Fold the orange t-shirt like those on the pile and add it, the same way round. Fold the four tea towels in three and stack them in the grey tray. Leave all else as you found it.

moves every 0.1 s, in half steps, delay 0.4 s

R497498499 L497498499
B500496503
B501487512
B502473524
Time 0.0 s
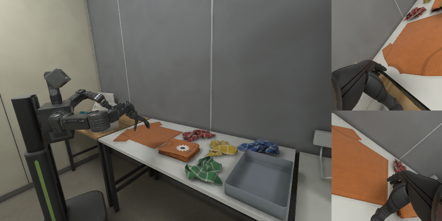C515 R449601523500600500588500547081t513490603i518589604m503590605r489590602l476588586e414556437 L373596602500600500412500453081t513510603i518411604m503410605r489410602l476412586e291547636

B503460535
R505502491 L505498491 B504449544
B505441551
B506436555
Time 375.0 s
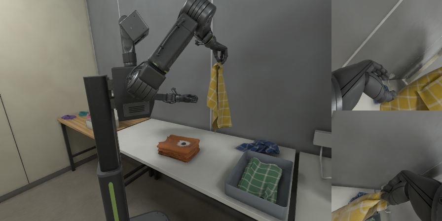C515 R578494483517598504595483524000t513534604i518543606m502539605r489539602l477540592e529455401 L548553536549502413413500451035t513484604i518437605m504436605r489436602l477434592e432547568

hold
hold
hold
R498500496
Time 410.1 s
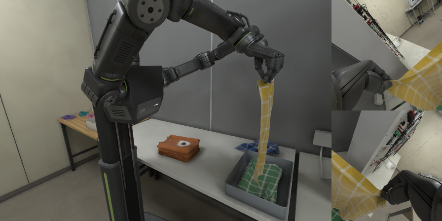C515 R579512378510600499581492442000t514535604i518545606m502538605r489539602l477540592e490462352 L615510424506600494421508561000t514462603i518456606m504463605r489462602l477460591e560491505

R526512508500504500500 L531504506500504500500
R522512505500504500500 L524504505499504498500
R517512503500504500500 L517506503
R512514503 L514508502
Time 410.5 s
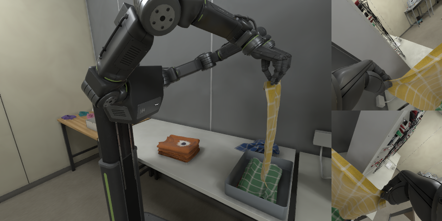C515 R586514380510599499580491440000t514535604i518545606m502538605r489539602l477540592e496465357 L624511426507600495423509563000t514462603i518456606m504463605r489462602l477460591e562492502

R510516502 L512512501
R509520500e514512511 L510514502
R509522500 L507516501
R507522501 L507518501
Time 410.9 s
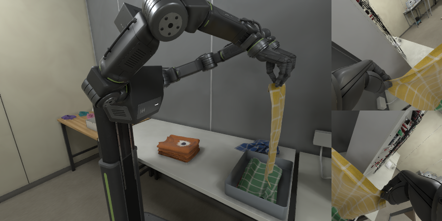C515 R591517382510600499578492438000t514535604i518545606m502538605r489539602l477540592e500468360 L629512427507600494424509564000t514462603i518456606m504463605r489462602l477460591e563493499

R504520500 L504518500
R504518498 L504518500
R502514499 L502514499
R502512499 L500510500
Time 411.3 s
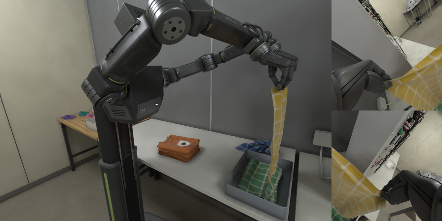C515 R593519382510600499578491438000t514535604i518545606m502538605r489539602l477540592e502469362 L631514427507600494424509564000t514462603i518456606m504463605r489462602l477460591e563494499

L498506501
hold
hold
hold
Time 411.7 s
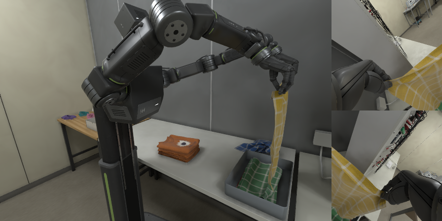C515 R594523382510600499578491438000t514535604i518545606m502538605r489539602l477540592e503471362 L633518427507600494424509564000t514462603i518456606m504463605r489462602l477460591e563496499

hold
hold
hold
hold
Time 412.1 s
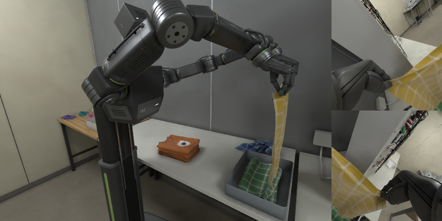C515 R595524382510600499578491438000t514535604i518545606m502538605r489539602l477540592e504471362 L633519428507600494424509564000t514462603i518456606m504463605r489462602l477460591e563496499

hold
hold
hold
hold
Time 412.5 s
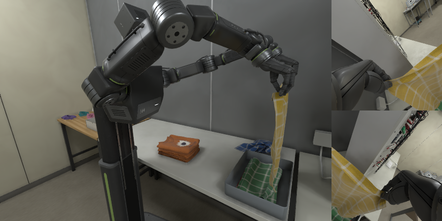C515 R595524382510600499578491438000t514535604i518545606m502538605r489539602l477540592e504471362 L633519428507600494424509564000t514462603i518456606m504463605r489462602l477460591e563496499

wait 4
R498500496 L502502490
R502504495 L510506483
R505512491 L517514475
R505522491 L519522474
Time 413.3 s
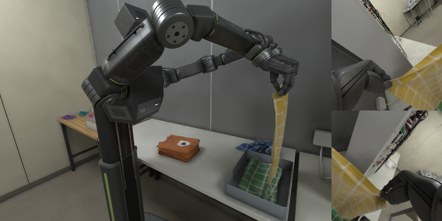C515 R595524382510599499578491438000t514535604i518545606m502538605r489539602l477540592e504471362 L633519428507600494424509564000t514462603i518456606m504463605r489462602l477460591e563496499

R502526495e513526490 L516526482
R497530499e512528488 L507528490
R492530501 L497528499
R489530505 L489528505
